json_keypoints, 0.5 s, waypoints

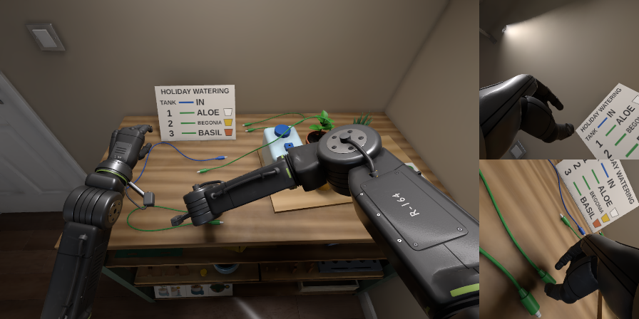R 471 67 30, 3 -19 -98, 99 17 0, 14, tips 13 21 104, 12 59 106, 6 36 62, -8 33 55, -18 33 50. L 532 213 251, 85 -4 -53, -52 20 -83, 14, tips 13 -21 105, 13 -58 105, 6 -37 62, -8 -33 55, -18 -34 49. Base. Head -1 48. Camera 133 0 607, 67 -1 -74, -2 -100 0
{"right": {"points": [467.0, 89.8, 148.2, 454.5, 64.3, 30.4, 487.8, 70.2, 30.4], "thumb": [12.8, 20.9, 104.0], "index": [12.3, 58.7, 105.7], "middle": [5.6, 36.1, 62.0], "ring": [-8.2, 33.3, 55.2], "little": [-18.2, 33.4, 49.6]}, "left": {"points": [430.3, 217.5, 314.5, 522.9, 216.2, 236.3, 540.6, 209.4, 265.0], "thumb": [12.9, -20.7, 104.7], "index": [12.8, -58.3, 105.3], "middle": [5.7, -37.0, 61.7], "ring": [-8.3, -33.4, 55.3], "little": [-18.3, -33.6, 49.3]}, "base": [0.0, 0.0, 0.000], "head": [-0.018, 0.829]}

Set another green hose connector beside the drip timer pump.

{"right": {"points": [467.1, 90.0, 130.1, 454.5, 64.4, 12.3, 488.0, 70.2, 12.4], "thumb": [12.7, 20.9, 103.9], "index": [12.3, 58.3, 105.7], "middle": [5.5, 36.1, 62.1], "ring": [-8.2, 33.3, 54.6], "little": [-18.1, 33.4, 49.4]}, "left": {"points": [430.2, 217.4, 314.7, 522.8, 216.1, 236.5, 540.6, 209.3, 265.2], "thumb": [12.9, -20.5, 104.8], "index": [12.5, -58.8, 105.7], "middle": [5.6, -37.2, 61.2], "ring": [-8.3, -33.2, 55.0], "little": [-18.1, -33.6, 49.2]}, "base": [0.0, 0.0, 0.001]}
